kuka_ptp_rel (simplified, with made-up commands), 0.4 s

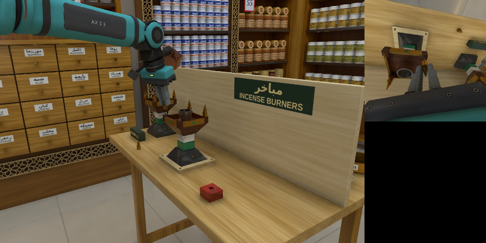R joints -8 -1 99 0 65 0, 708 85 216, 30 4 -95, -12 99 0, 13. Camera 110 -587 395, 68 68 -27, 70 -72 -3

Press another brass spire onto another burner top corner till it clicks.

PTP_REL {A1 -0.03, A2 0.16, A3 0.52, A4 -0.01, A5 -0.67, A6 0.04}
GRIP(0.0)
